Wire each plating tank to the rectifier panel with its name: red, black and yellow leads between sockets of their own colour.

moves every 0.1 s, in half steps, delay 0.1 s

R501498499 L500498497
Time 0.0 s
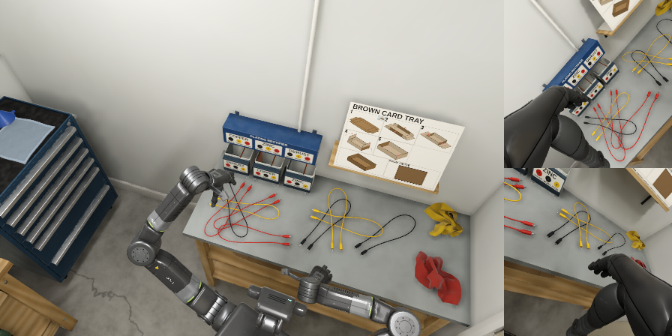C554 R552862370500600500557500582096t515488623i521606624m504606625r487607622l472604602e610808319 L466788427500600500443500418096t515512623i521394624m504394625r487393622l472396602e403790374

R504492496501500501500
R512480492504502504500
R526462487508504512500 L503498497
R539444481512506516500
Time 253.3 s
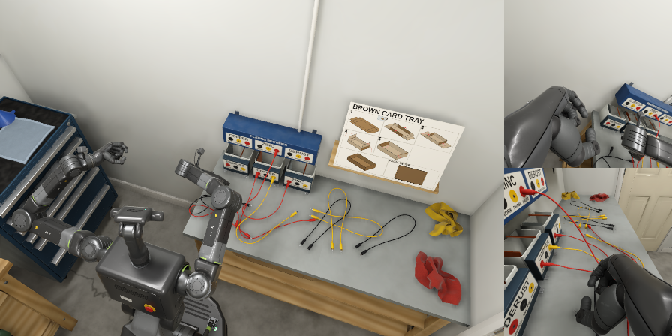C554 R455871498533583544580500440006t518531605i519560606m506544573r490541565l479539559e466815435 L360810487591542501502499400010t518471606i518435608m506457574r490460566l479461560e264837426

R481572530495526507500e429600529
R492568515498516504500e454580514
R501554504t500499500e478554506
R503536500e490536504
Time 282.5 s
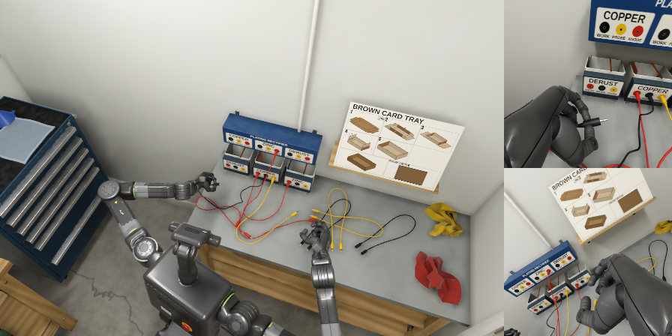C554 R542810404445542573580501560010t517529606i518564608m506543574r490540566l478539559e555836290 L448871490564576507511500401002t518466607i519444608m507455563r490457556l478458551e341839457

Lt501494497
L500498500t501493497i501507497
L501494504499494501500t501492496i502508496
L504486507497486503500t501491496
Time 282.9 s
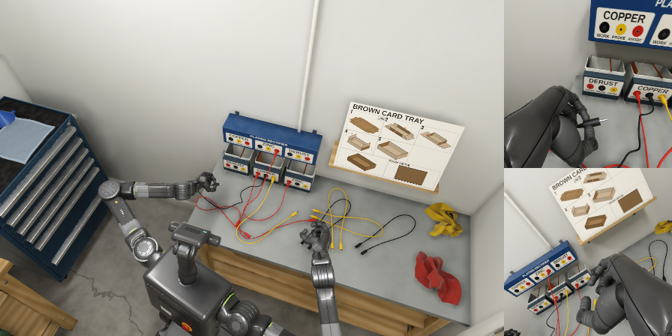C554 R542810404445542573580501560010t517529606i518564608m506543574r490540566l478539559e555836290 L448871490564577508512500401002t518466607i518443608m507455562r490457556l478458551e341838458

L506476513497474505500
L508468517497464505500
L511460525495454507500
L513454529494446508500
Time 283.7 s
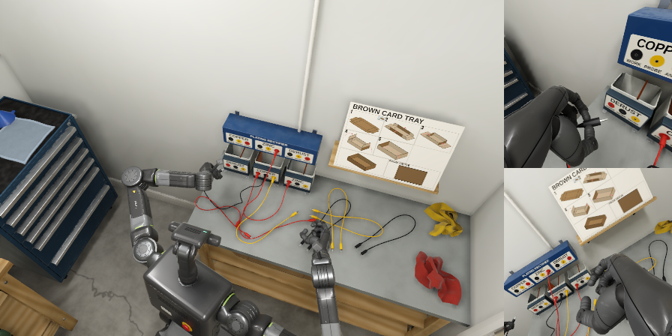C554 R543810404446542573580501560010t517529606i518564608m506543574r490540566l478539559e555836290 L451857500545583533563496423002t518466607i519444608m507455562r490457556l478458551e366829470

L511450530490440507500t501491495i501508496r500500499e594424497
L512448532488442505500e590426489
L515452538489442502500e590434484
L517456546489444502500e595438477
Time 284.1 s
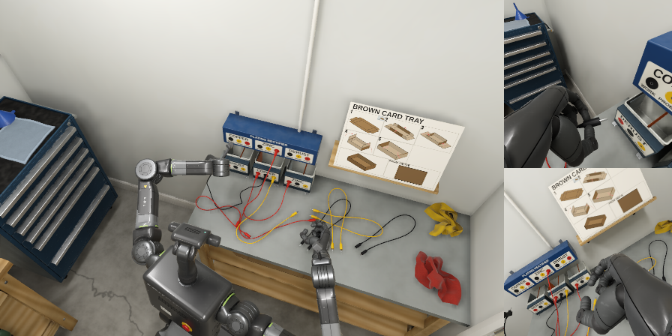C554 R543810404445542573580501560010t517529606i518564608m506543574r490540566l478539559e555836290 L454848507527587541589494454002t518466607i520444608m507455562r490457556l478458551e384815470

L520470558493456501500t501490495e588450475
L521490565496472501500t501488494i501510495e578472479
L519506566499486499500t502487492i502511493e563486484
L516510563t502485491i502513492e552496489
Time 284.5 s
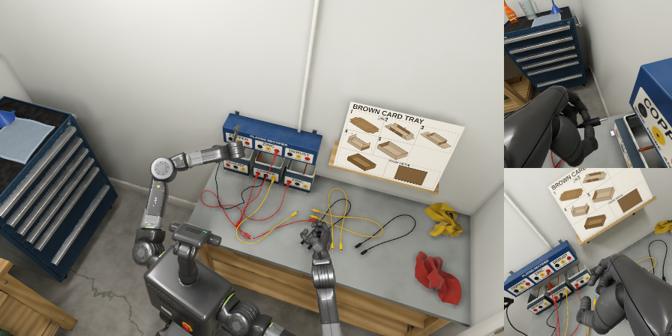C554 R543810404445542573580501560010t517529606i518564608m506543574r490540566l478539559e555836290 L458844518515590542598494480002t518466607i519444608m507455562r490457555l478458551e402805465

L512510549t502484490i503514491e536506495
L508508536t502482490i504515490e531510499
L503506519t501484491i503514491
Lt501489494i502510494
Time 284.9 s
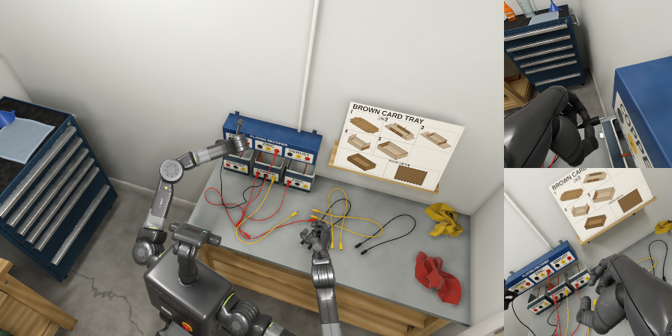C554 R543810404445542573580501560010t517529606i518564608m506543574r490540566l478539559e555836290 L461846527515589542598493481001t518465606i519444608m507455562r490457555l478458551e410806464

Lt500492496i501507496
hold
hold
hold
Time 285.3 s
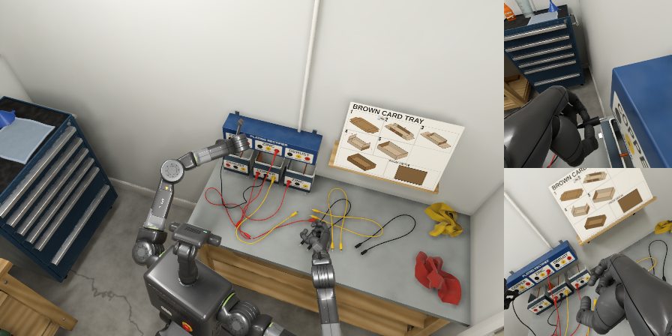C554 R543810404445542573580501560010t517529606i518564608m506543574r490540566l478539559e555836290 L461846527515589542598493480002t518465606i518444608m507455562r490457555l478458551e411806464

L497498500
L497498503500504500500
L497498508499508501500
L498498513496512501500
L499498517496512501500
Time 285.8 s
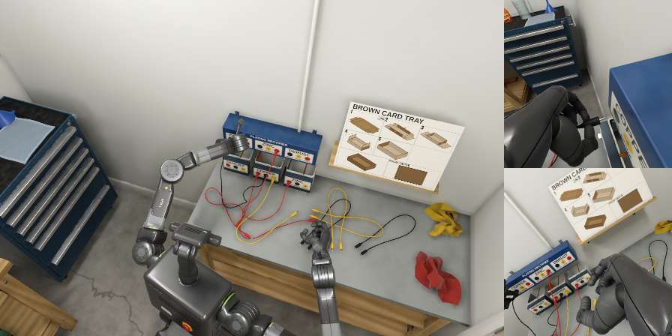C554 R543810404445542573580501560010t517529606i518564608m506543574r490540566l478539559e555836290 L461846528516590541597493477002t518466606i518443608m507455562r490457555l478458551e410806464

L502498517497510500500
L502496517
L502496514
L502496511
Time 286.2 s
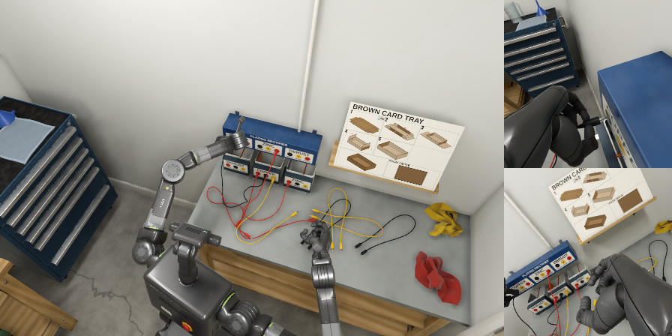C554 R543810404445542573580501560010t517529606i518564608m506543574r490540566l478539559e555836290 L462846532518590539596493472002t518466606i518443608m507455562r490457555l478458551e411807464

L501496507
hold
Li502509495
Lt501489494i502511494
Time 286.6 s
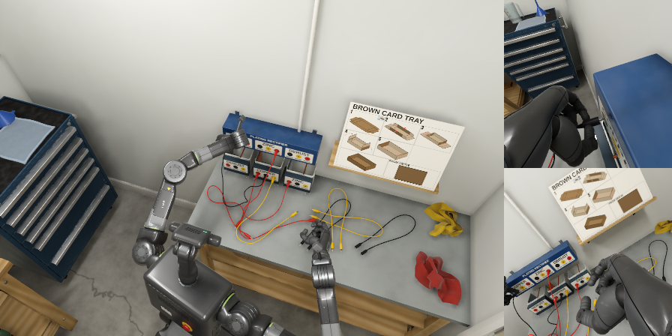C554 R543810404445542573580501560010t517529606i518564608m506543574r490540566l478539559e555836290 L462846533518590539596493472002t518465606i518443608m507455562r490457555l478458551e413807464

Lt501488493i502512493
Lt502484491i503515491m500500501
L499498501t503478486i504521485r500500501
Lt503477485i500522482
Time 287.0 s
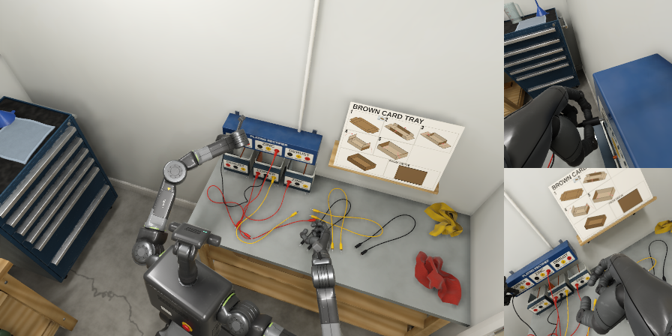C554 R543810404445542573580501560010t517529606i518564608m506543574r490540566l478539559e555836290 L462846533518590539596493472001t517465606i522443609m507455563r490457555l478458551e413808464

L500498500t504478486i503521484
L499498501t504482490i504518488m500500499r500499499
L498498507t503486493i503514491m500500498r500499498l500500499
L501498513t503489495i503512493
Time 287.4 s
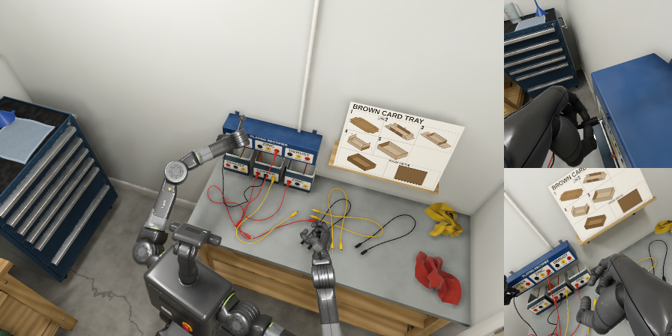C554 R543810404445542573580501560010t517529606i518564608m506543574r490540566l478539559e555836290 L463846533518590539596493472001t517465606i518444608m507455563r490457556l478458551e414808463

L502498517t503486493i503514491
L503498519t504484491i504516489m500500501r500500501l500500501
L503500519t504481489i504518487
L503500519t505479488i505520486
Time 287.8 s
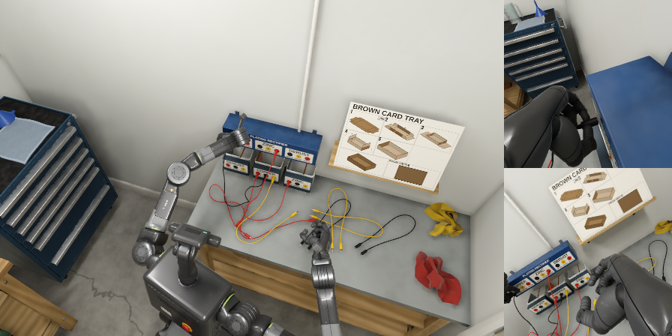C554 R543810403445542573580500560010t517529606i518564608m506543574r490540566l478539559e555836290 L463845535518590539596493472001t516465606i518444608m507455562r490457555l478458550e417809463

L502500517t505477486i505522484
L503500519t506477485i505523482
Lt506477485i506523483
hold
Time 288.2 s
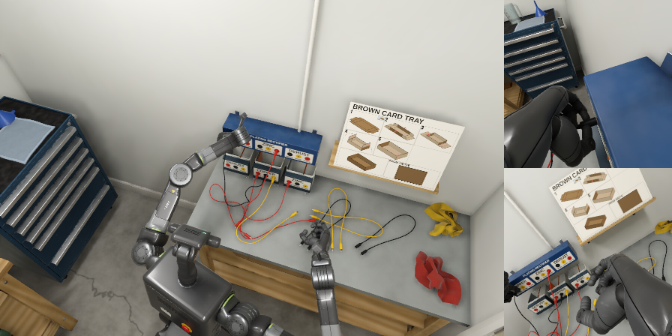C554 R542810403445542573580500560010t517529606i518564608m506543574r490540566l478539559e555836290 L464845536518590539596493472000t514464605i518443609m507455562r490457556l478458551e419810463

hold
L499502511
L497502505
L496502501
L496502498
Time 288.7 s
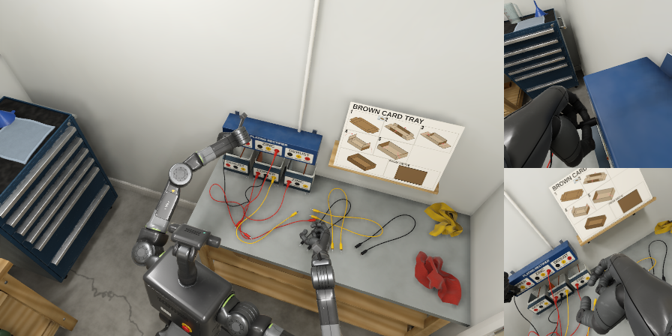C554 R542810403446542573580500560010t517529606i518564608m506543574r490540566l478539559e555836290 L464845536518590539596493472000t514464605i518443609m507455562r490457556l478458551e418810463

hold
L497500500
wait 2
Lt503487493i503513492
Lt499500500i500501500
Lt500501500i500499500
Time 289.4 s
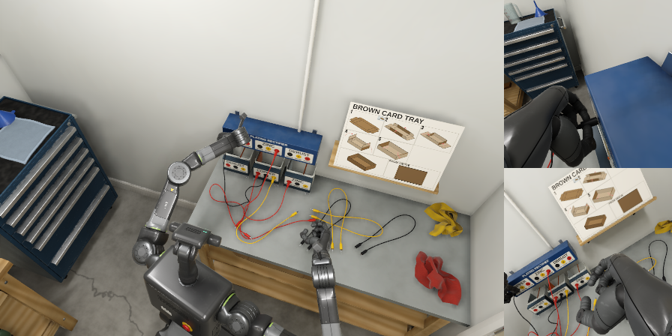C554 R543810404445542573580501560010t517529606i518564608m506543574r490540566l478539559e555836290 L463845536518590539596493472002t515465606i518443609m507455562r490457556l478458551e417809463

Lt500502500i500498500
L497502500t501502500i500498500
Lt501503501i500498500
Lt501507501i499493499m500501504r500502503l501502502
Lt501507501m500501506r500501503l500501502
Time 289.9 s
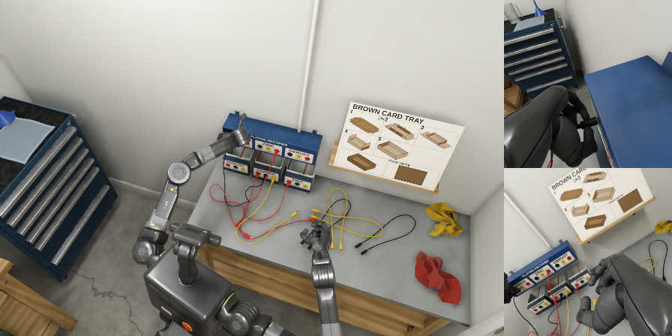C554 R543810404445542573580501560010t517529606i518564608m506543574r490540566l478539559e555836290 L464846536518590539596493472006t516468607i518440609m507455562r490457556l478458551e417809463

Lt501503500i499496499r500502506l500501504
Lt501498500m500500506r500501504l500501503
L497494497t501497499i500501500m500500505l501502505
L495486494m500501505r500500502
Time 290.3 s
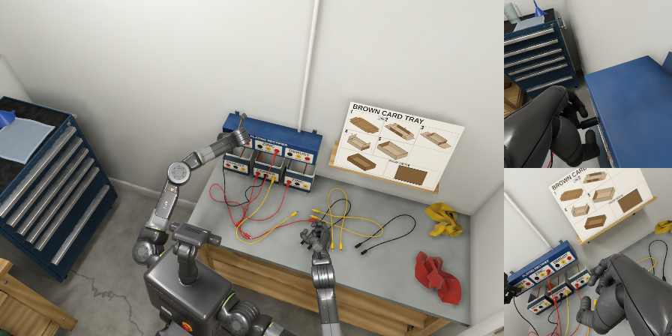C554 R543810404445542573580501560010t517529606i518564608m506543574r490540566l478539559e555836290 L464846536518590539596493472012t517472607i517435608m507456570r490459562l478460555e417809463

L491478487r500500502l501501503
L487470479
L482468462r500500502l500500502
L479474441l500500501
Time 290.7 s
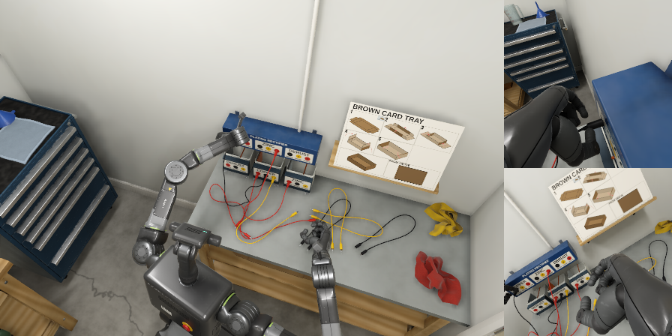C554 R543810404445542573580501560010t517529606i518564608m506543574r490540566l478539559e555836290 L462841533518590539596493472010t518471606i518436608m507457574r490459564l479461559e414807463

L472478421
L468480408r500501501e437452487
L467482406e443444476
L471484416e456444469
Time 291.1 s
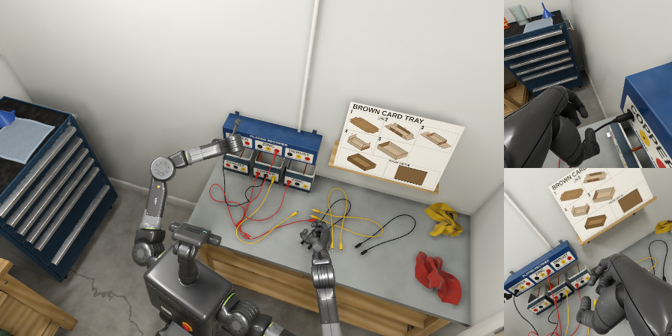C554 R543810404445542573580501560010t517529606i518564608m506543574r490540566l478539559e555836290 L457837518518590540596493472010t518471606i518436608m507457574r490460565l478461559e403799462

L478490434e469462477
L484492455
L487496474
hold
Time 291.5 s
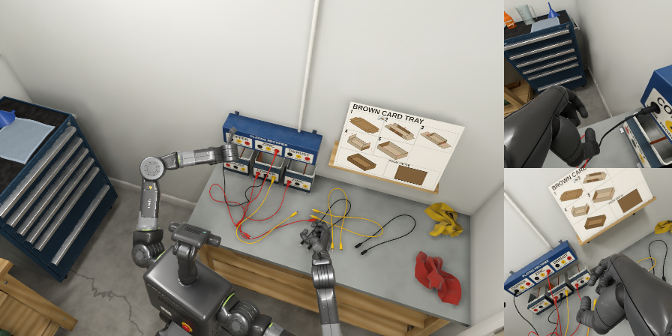C554 R543810404445542573580501560010t517529606i518564608m506543574r490540566l478539559e555836290 L454836506518590539596493472010t518471606i518436608m507457574r490460566l478461559e396791457

hold
hold
B500499500
B502494504
B506483511
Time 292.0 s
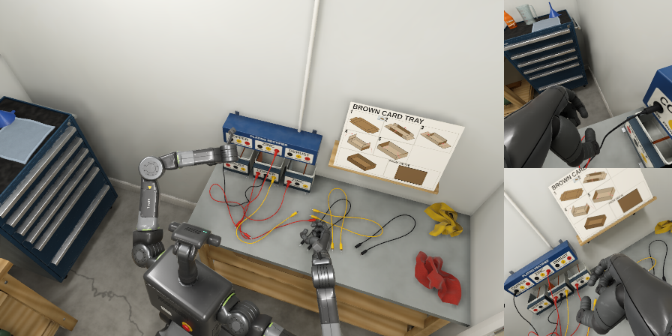C554 R543810404445542573580501560010t517529606i518564608m506543574r490540566l478539559e555836290 L453835505518590539596493472010t518471606i518436608m507457574r490460566l478461559e395791457

B511471519
B516460525
B520452530
B522445535
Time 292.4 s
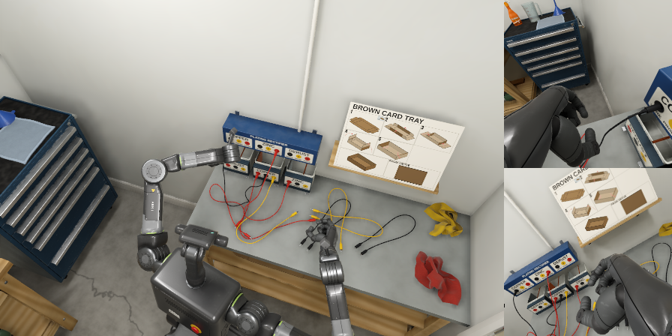C554 R550809407442542570577500564010t517529606i518564608m506543574r490540566l478539559e569836294 L456835504516590540597493477010t518471606i518436608m507457574r490460566l478461559e401791453

L503500500 B523443537
B523442538
B522445536
B520450532
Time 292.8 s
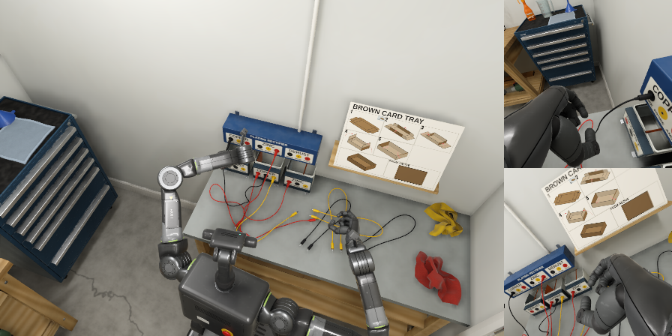C554 R570810415435542563570501571010t517529606i518564608m506543574r490540566l478539559e599836304 L466835501512590541599493487010t518471606i518436608m507457574r490460566l478461559e415791445

B517457527
B513466521
B508479514
B504491506
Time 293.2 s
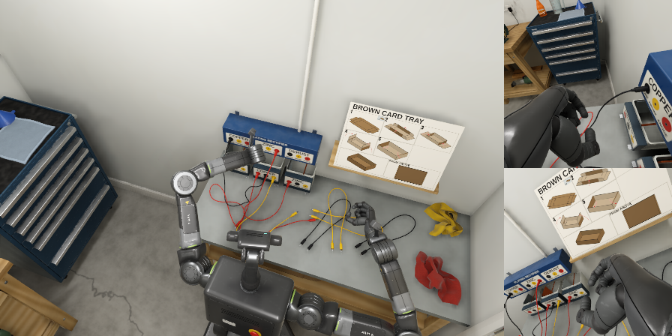C554 R585810423430542558564501577010t517529606i518564608m506543574r490540566l478539559e623836315 L474836500508590542600493496010t518471606i518436608m507457574r490460566l478461559e427791440

hold
hold
hold
hold
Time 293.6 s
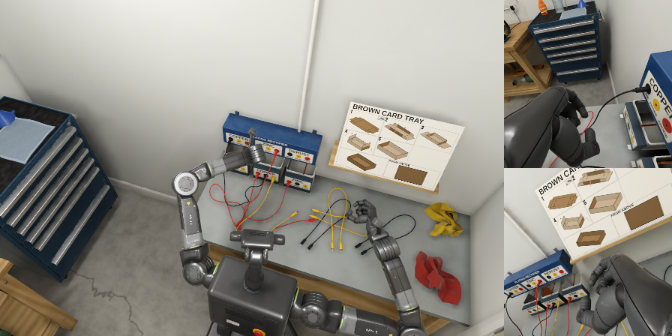C554 R584809424429542557563500578010t517529606i518564608m506543574r490540566l478539559e625836317 L473835500508590542600493497010t518471606i518436608m507457574r490460566l478461559e428791439

hold
hold
hold
hold
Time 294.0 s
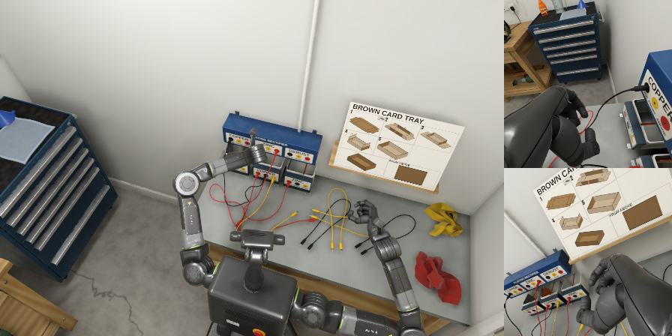C554 R586810424429542557563501578010t517529606i518564608m506543574r490540566l478539559e625836316 L474835500508590542600493497010t518471606i518436608m507457574r490460566l478461559e429791439

L507504493500504500500
R499498499 L521512487500508500500
L541524477501516501500
L555534469503522500500
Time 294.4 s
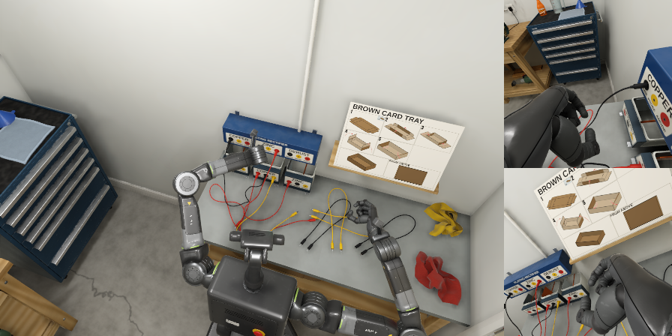C554 R585810424429542557563501578010t517529606i518564608m506543574r490540566l478539559e625836316 L476837499509590542600493494010t518471606i518436608m507457574r490460566l478461559e430791439

L575546457504528502500
L589556450504534502500
L598562444504536502500
L601562445503538500500e556508509
